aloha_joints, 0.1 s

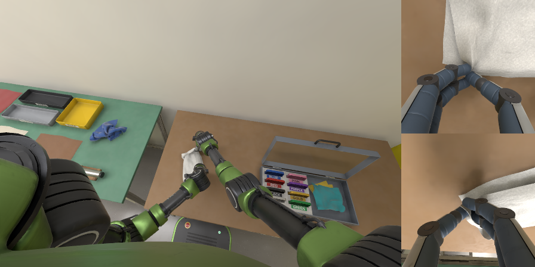R joints -35 27 43 -12 -30 -146, 565 127 887, -4 18 -98, -97 -22 0, 0, tips 0 -5 146, 12 0 146, -12 6 148. L joints -37 -14 95 -35 -56 -110, 376 57 887, 3 -10 -100, 95 31 0, 0, tips 0 5 144, 12 -4 146, -12 -3 146. Torso joints 833. Base. Camera 101 14 1825, 52 10 -85, 19 -98 0
[-0.644, -0.251, 1.659, -0.613, -0.986, -1.916, 0.00, 0.000, 0.005, 0.144, 0.012, -0.004, 0.146, -0.012, -0.003, 0.146, -0.604, 0.474, 0.749, -0.218, -0.521, -2.548, 0.00, 0.000, -0.005, 0.146, 0.012, 0.000, 0.146, -0.012, 0.006, 0.148, 0.833, 0.000, 0.000, 0.000]

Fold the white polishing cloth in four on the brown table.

[-0.639, -0.245, 1.625, -0.622, -0.961, -1.900, 0.00, 0.000, -0.022, 0.127, 0.012, 0.016, 0.134, -0.012, 0.020, 0.133, -0.605, 0.503, 0.669, -0.242, -0.470, -2.521, 0.00, 0.000, 0.027, 0.125, 0.012, -0.019, 0.134, -0.012, -0.021, 0.133, 0.833, 0.000, 0.000, 0.000]
